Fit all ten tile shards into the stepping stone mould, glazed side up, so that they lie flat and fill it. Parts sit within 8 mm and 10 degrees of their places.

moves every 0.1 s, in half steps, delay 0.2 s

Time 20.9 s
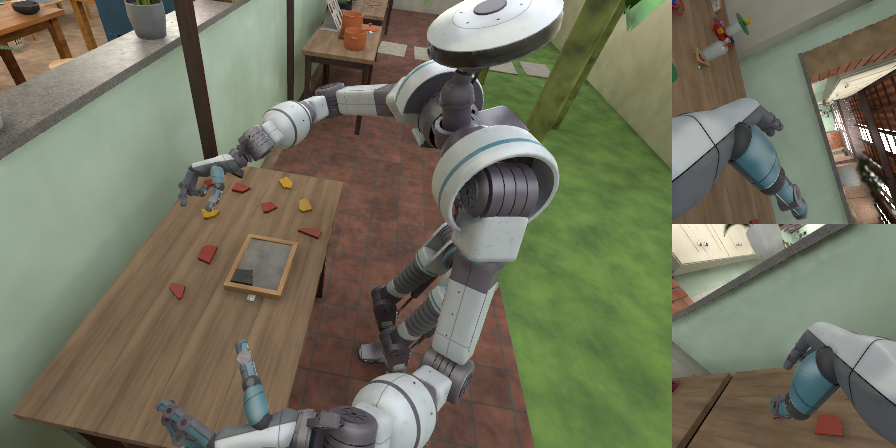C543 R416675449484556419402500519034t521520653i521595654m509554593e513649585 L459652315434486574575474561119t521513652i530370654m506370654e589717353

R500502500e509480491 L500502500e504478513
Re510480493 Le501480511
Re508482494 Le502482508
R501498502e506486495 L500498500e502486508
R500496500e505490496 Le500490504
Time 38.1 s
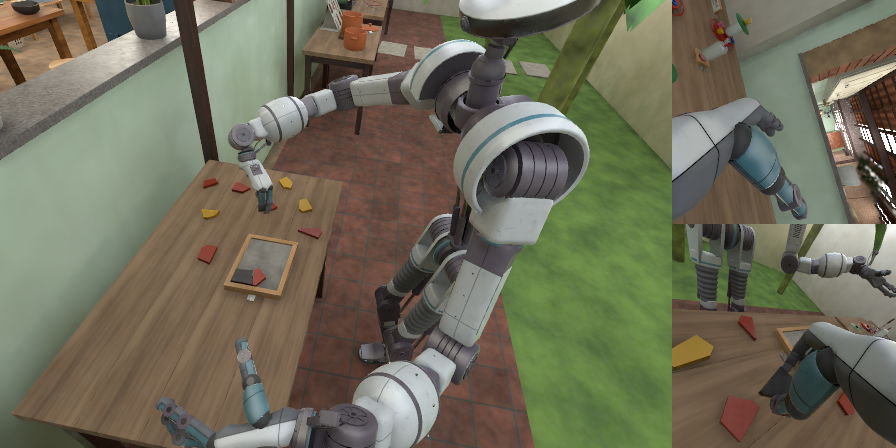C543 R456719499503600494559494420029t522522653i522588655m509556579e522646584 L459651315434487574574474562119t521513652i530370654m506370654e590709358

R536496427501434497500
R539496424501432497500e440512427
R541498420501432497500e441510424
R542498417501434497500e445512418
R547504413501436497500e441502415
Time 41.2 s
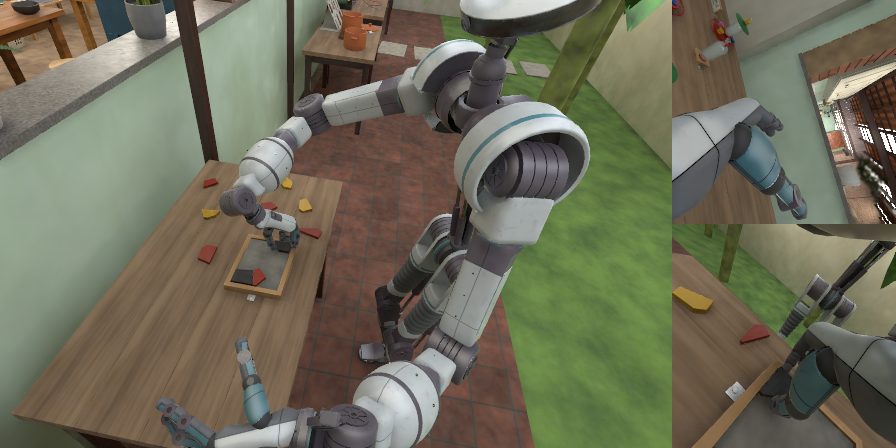C543 R476727461507600501599493513032t521520653i522589655m509556579e495650547 L459651315434487574574474562119t521513652i530370654m506370654e590709358

R500468500t500497500i499504500m500499502
R500466500i499507500m500499507
R500476500t500499500m500500507
Rt500501500m500500508
R500500500m500500507
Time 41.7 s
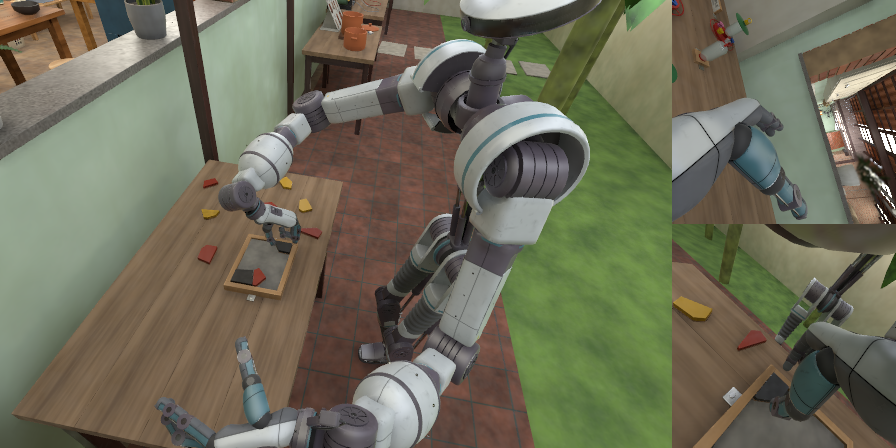C543 R476720461507600502599493513036t521518653i521595655m509555585e494647548 L459651315434487574574474562119t521513652i530370654m506370654e590709358

hold
R500496500500498500500t500499500i500501500m500500503
R508478507501490502500t500496500i500505500e490474507
R520460519499478503500t500495500i500505500e482446518
R542464540497460504500e482426531
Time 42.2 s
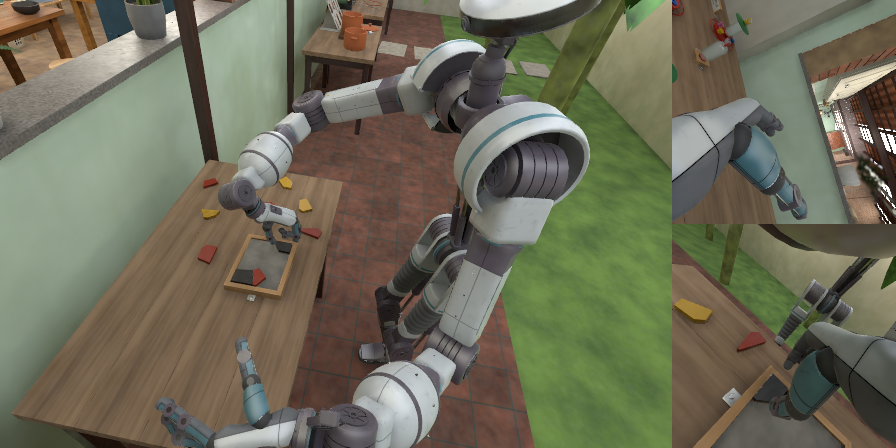C543 R477719462507600503599493515037t521518653i521597655m509554592e493646549 L459651315434487574574474562119t521513652i530370654m506370654e590709358

R563484561497446504500e491428540
R572500572497440504500e495430540
R572508574497438504500e504450540
R567530570497440504500e515480535
R563552561498444501500
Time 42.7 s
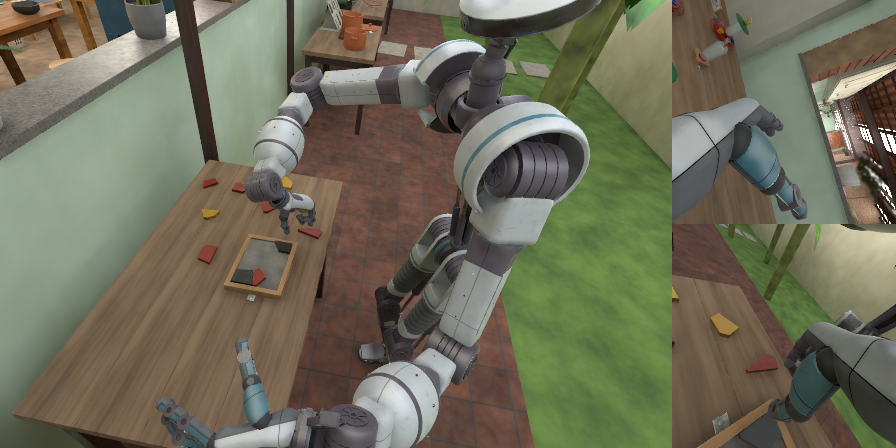C543 R491715476501600501582498557043t521515653i521601655m509555592e492628558 L459651315434486574574474562119t521513652i530370654m506370654e590709358

R546556544498458501500
R530550530500476500500
R514532515500490500500
hold
R500500500
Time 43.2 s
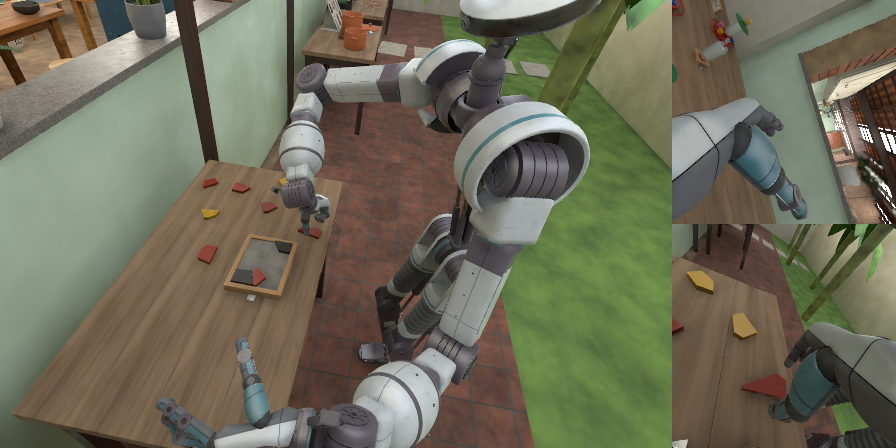C543 R502727487500600499560500580043t521515653i521601655m509555592e496631564 L459651315434487574574474562119t521513652i530370654m506370654e590709358

hold
R500502500t500503500i500499500
R500514500503500501500t500506500i500495500
R498528501t500506500
R498532501t500505500i500495500
R499528503t500502500
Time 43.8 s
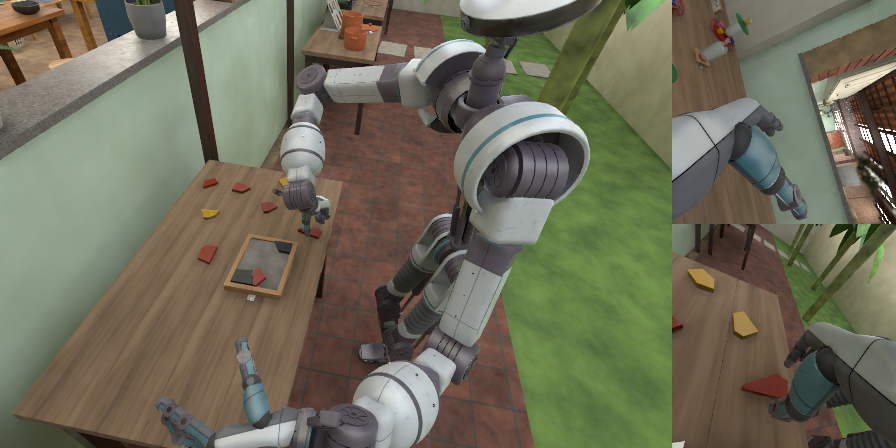C543 R502729487500600501560500580038t521518653i521598655m509555592e496633562 L459651315434487574574474562119t521513652i530370654m506370654e590709358

R501516502t500508499i501490499m500500498
R500506500t500501500i500498500m500500501
Rt500503500i500496500m499500500
Rt500498500i500503500m500500501
Rt500499500i500499500
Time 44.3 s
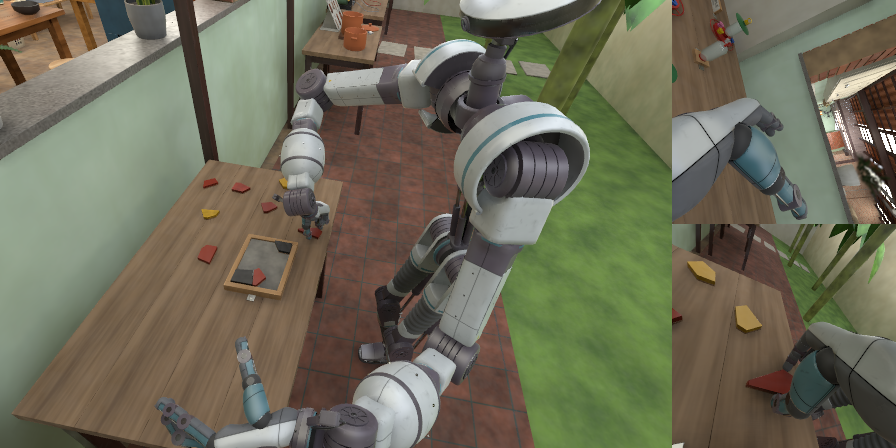C543 R502733487500600501560500580028t521524653i522591655m509554592e496635562 L459651315434487574574474562119t521513652i530370654m506370654e590709358

R500502500501500502500t500503500i501495500m500500501
R498504501t500504500i500495500
R498504501498500501500i501495500
R498504501495500498500t500504500i501494500
R498504501497500499500t500504500
R497504499499500503500t500499500i500497499
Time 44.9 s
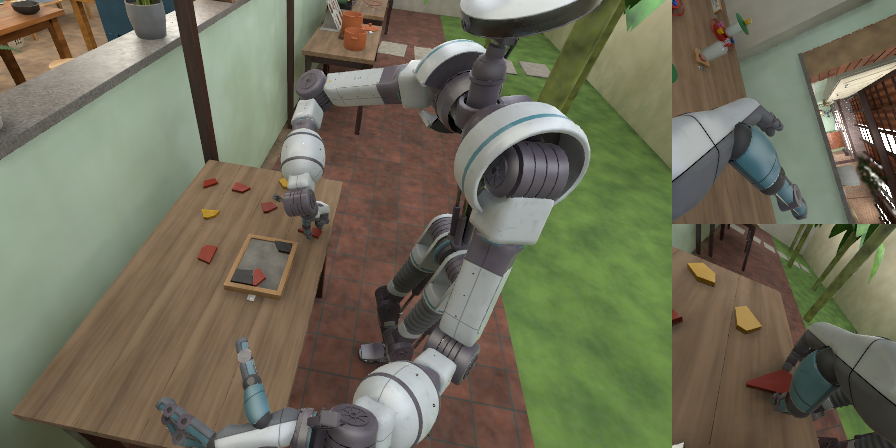C543 R502733487499600501560500580024t521527653i522590655m509554593e496635562 L459651315434487574574474562119t521513652i530370654m506370654e590709358

Rt501503500i501494499m500500498
Rt500507499i501490498m500499496
Rt501509498i502489498
Rt500509498i501489498m500500496
R497500499m500500496
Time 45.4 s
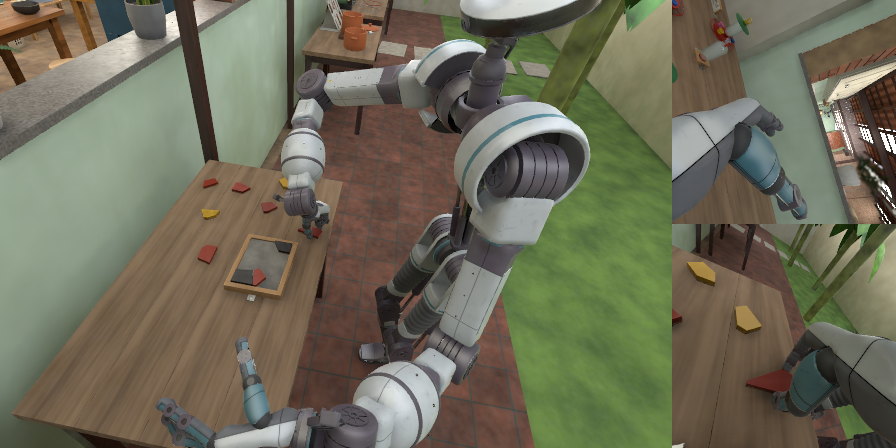C543 R502733487499600501560500580022t521529653i522588655m509554590e496635562 L459651315434487574574474562119t521513652i530370654m506370654e590709358

R497486499t500507499m500500496
R499468498500504500500i501491499m500500496
R500448500500522500500t501504499i501494499m500500496e503474521
R500442500498544501500t500503500i500496500m500501497e513472531
R494442496498558501500m500501499
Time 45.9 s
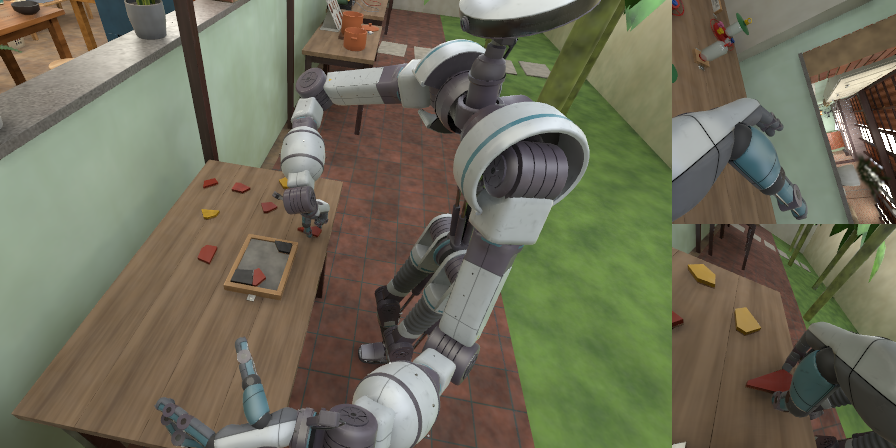C543 R501729487499600501562500579022t521528653i522587655m509554584e496632564 L459651315434487574574474562119t521513652i530370654m506370654e590709358

R484448494498564501500t500505499
R472464489498566501500t501506499i501494499
R461478483498568501500t501507499m500500499
R456492482500566500500i501493498e513498518
R456498482498566501500t500507499i501493498m500501498e513500518
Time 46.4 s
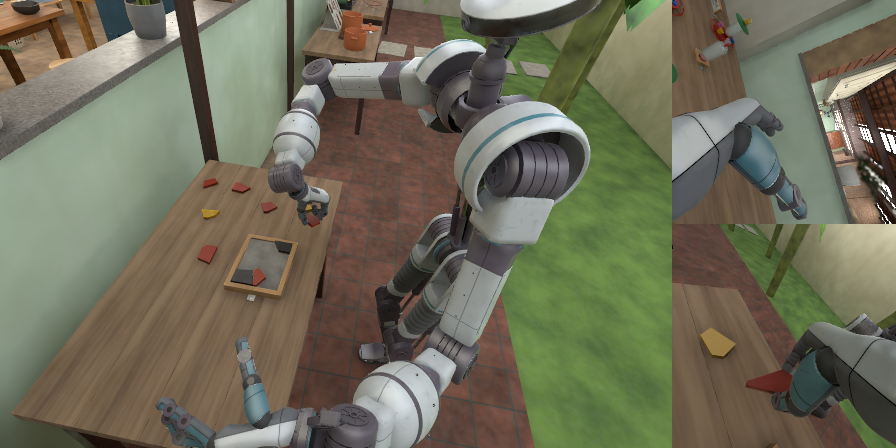C543 R498717485497600501593503536023t521528653i522587655m509555582e501628572 L459651315434487574574474562119t521513652i530370654m506370654e590709358

R457502481498566501500m500501498e517502521
R458502482498568501500m500501498e519504522
R458502482499566503500e522502523
R459502484499566503500e523502524
R461502483499566503500e523502524
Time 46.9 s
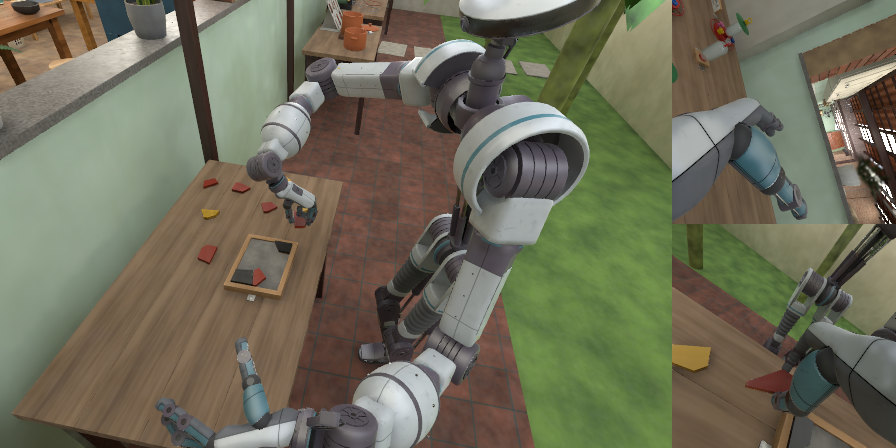C543 R486716480497600502597503478023t521528653i522587655m509556579e505629577 L459651315434487574574474562119t521513652i530370654m506370654e590709358

R459502484499568503500e524502526
R460502482499568503500e524500522
R458502482499566503500e522500523
R457502481500566504500e520498519
R460506482499566503500e518500518
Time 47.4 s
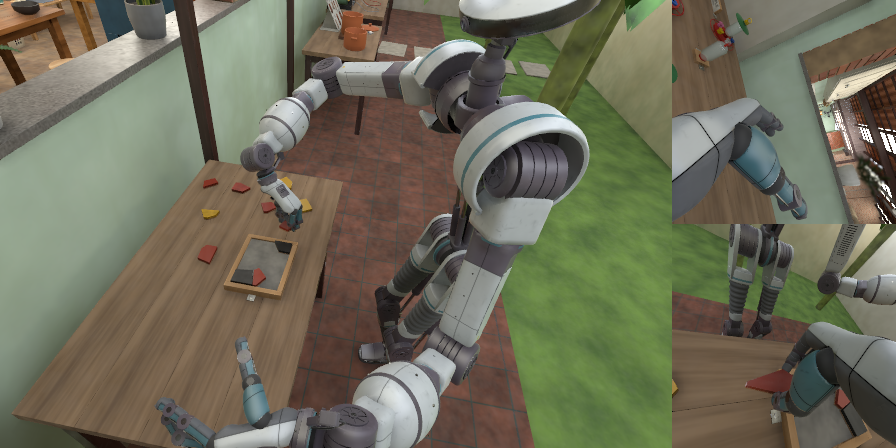C543 R476717476498600505568505427023t521528653i522587655m509556579e510629582 L459651315434487574574474562119t521513652i530370654m506370654e590709358

R456500482499566503500
R456502482501566502500
R454504478501568502500
R451504477502566504500
R449508478502564504500
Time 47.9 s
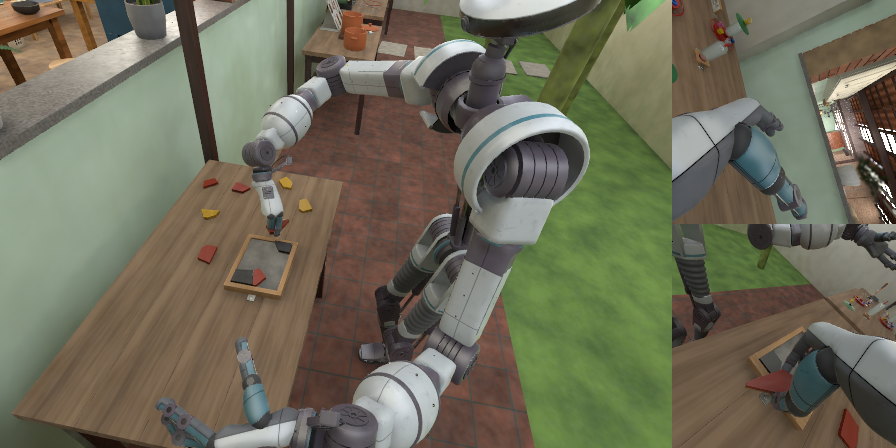C543 R465717471500600507516507402023t521528653i522587654m509556579e512629584 L459651315434487574574474562119t521513652i530370654m506370654e590709358

R448514476501560502500
R455520480499548503500e488510484
R464522484499532503500
R480514492
R494506496501504502500
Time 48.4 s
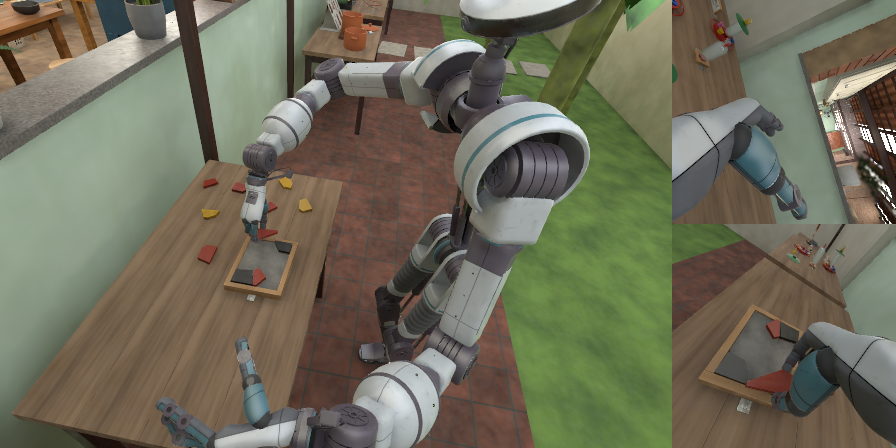C543 R453720466504600507467508406023t521528653i522587654m509556579e510631581 L459651315434487574574474562119t521513652i530370654m506370654e590709358

hold
hold
R502502495
R502506490500498496500
R503510492
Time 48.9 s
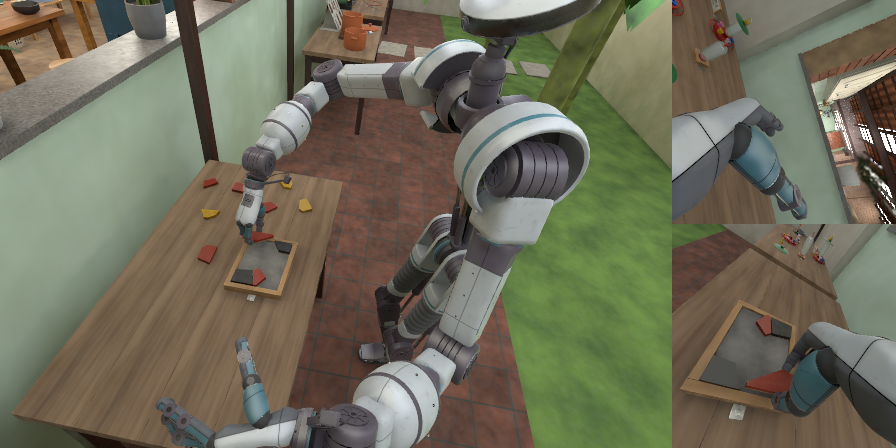C543 R451721465503600507463508407023t521528653i522587654m509556579e510631580 L459651315434487574574474562119t521513652i530370654m506370654e590709358

R499514498
R500518500
R502520499
R502518499t502508498m500500499
R500514500
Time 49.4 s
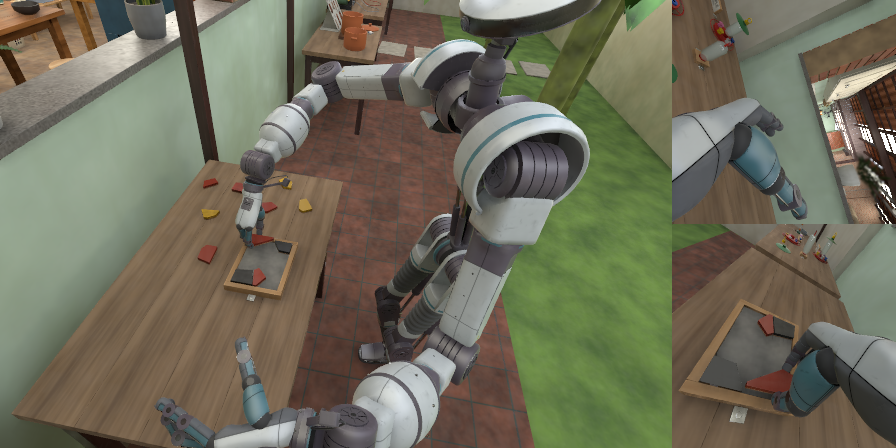C543 R451725464505600507464509407023t521528653i522587654m509556579e509633579 L459651315434487574574474562119t521513652i530370654m506370654e590709358

R498508505500504500500
R500504509500508500500
R500500509t500507499i501493499
hold
hold
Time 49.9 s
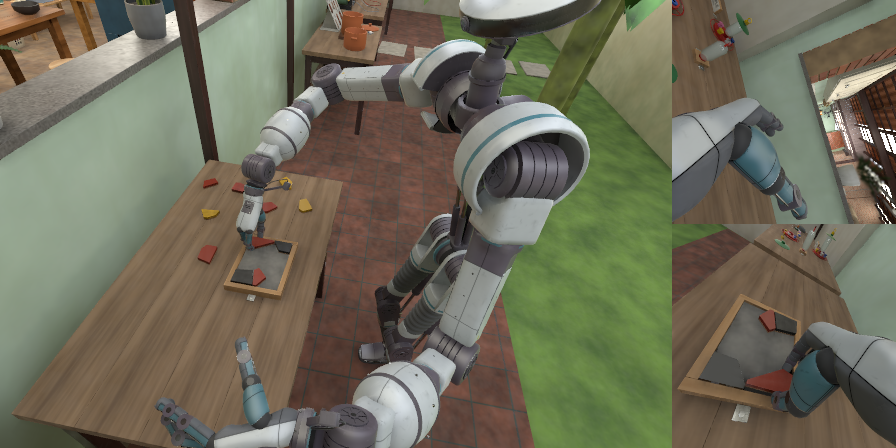C543 R451727465505600507461509408023t522529653i522587655m509556578e510634579 L459651315434487574574474562119t521513652i530370654m506370654e590709358

hold
R500500500499496498500
R500500500499494498500
R498500501499494498500
hold
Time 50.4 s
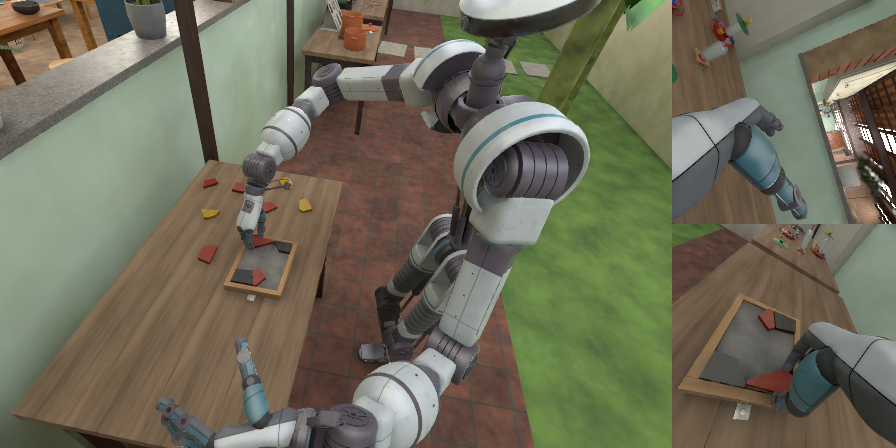C543 R451727465506600507462508408023t522529653i522587655m509556578e510634579 L459651315434487574574474562119t521513652i530370654m506370654e590709358

hold
hold
R502500499501500502500t500503500i501496500
R503500501502500504500t500501500i500500501
R503498501501500502500t500499500i500501500
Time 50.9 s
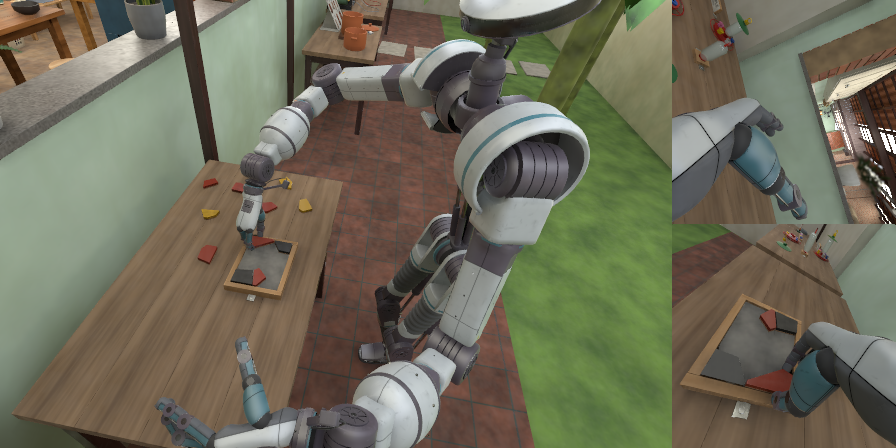C543 R451727465506600507464509407023t522528653i522588655m509556578e509634579 L459651315434487574574474562119t521513652i530370654m506370654e590709358

R501496502501500497500
R498490501500500496500t500499500i500501499
R497482499t500498500
R500470500t500497500i499504500m500499502
R500464500t500497500m500499507
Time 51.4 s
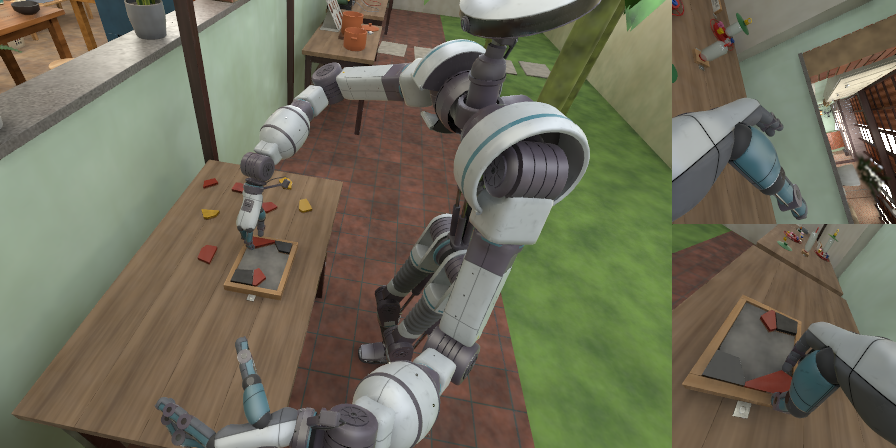C543 R451725465507599507464509407025t522527653i522589655m509556578e509633579 L459651315434487574574474562119t521513652i530370654m506370654e590709358

R500474500
Rt500498500m500500507
Rm500500507
Rm500500507
R499496503500502500500t500499500i500501500
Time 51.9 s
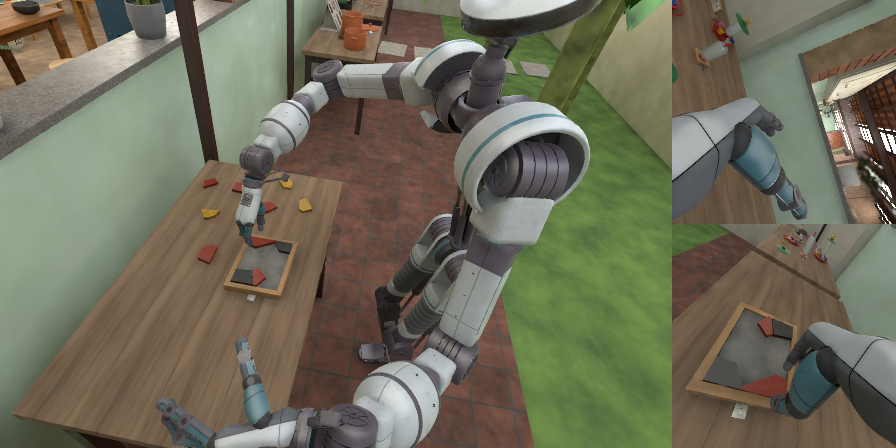C543 R451721465507599507464509407030t522524653i522593655m509555588e509631580 L459651315434487574574474562119t521513652i530370654m506370654e590709358

R493478512496510497500t500495500i500505500m500500502e506482513
R484460530495522494500
R462464563493538490500t500496500
R449486591489550487500
R441498604487556486500
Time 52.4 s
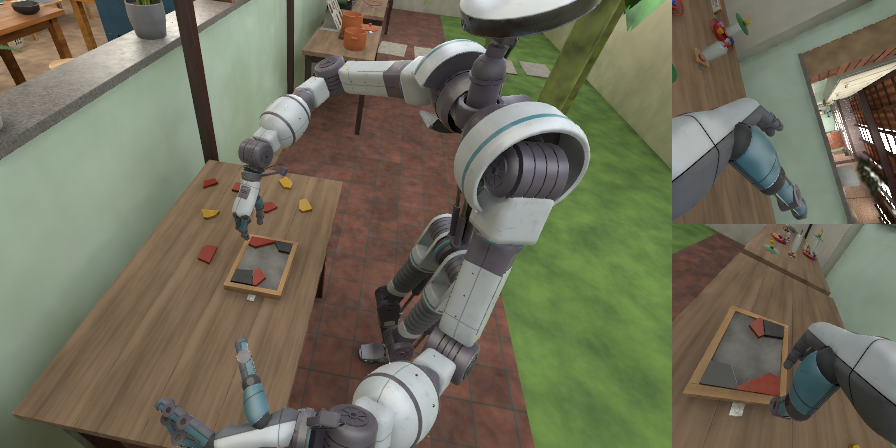C543 R448714471512599503451508413037t522519653i522597655m509555592e512627585 L459651314434487574574474562119t521513652i530370654m506370654e590709358

R442500601486558489500
R446502595485558492500e543488539
R451504591483560493500e542488535
R453502587484560494500
R455500586483560497500
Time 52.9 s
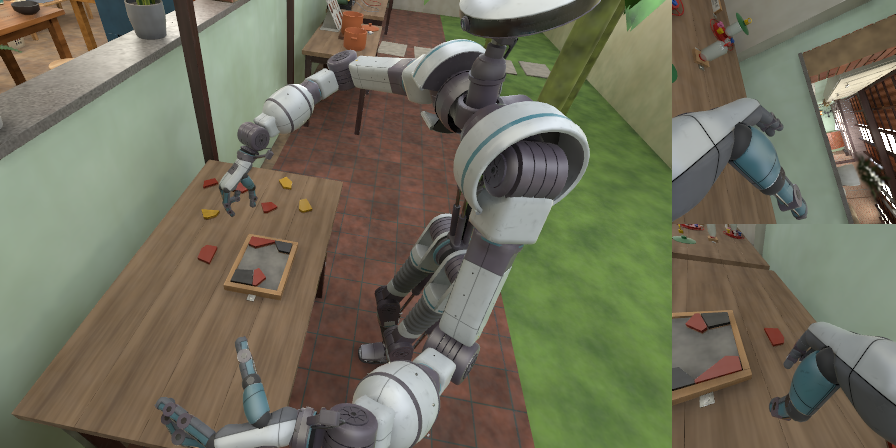C543 R434715495518597481415506448037t522518653i522598655m509555592e524625595 L459651315434487574574474562119t521513652i530370654m506370654e590709358

R458504587482558500500
R457504585482558500500
R459504584481560502500
R459504584478560504500
R460506586473560509500
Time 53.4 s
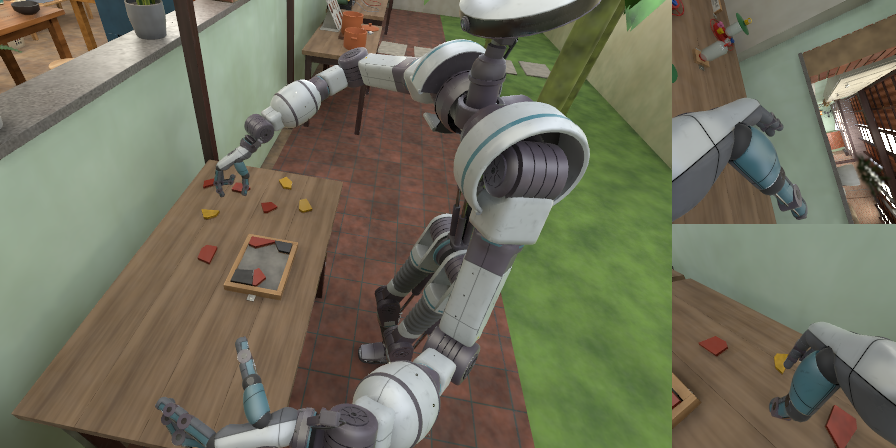C543 R421714517504591459400504498037t522518653i522598655m509555592e535625602 L459651315434487574574474562119t521513652i530370654m506370654e590709358

R459506589472560511500
R462508583471554514500
R464508573472546516500e537540502
R468512567475542517500e534550497
R470522557478538519500e536572487
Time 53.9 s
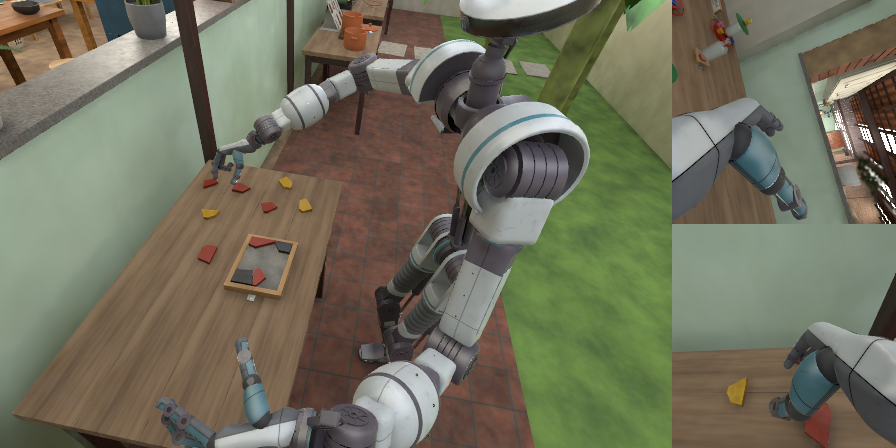C543 R410715537473577442410501544037t522518653i522598655m509555592e545632604 L459651315434487574574474562119t521513652i530370654m506370654e590709358

R476540552480536519500
R475544550482534518500
R479550544484528517500
R485556534489522514500
R494542519494514510500
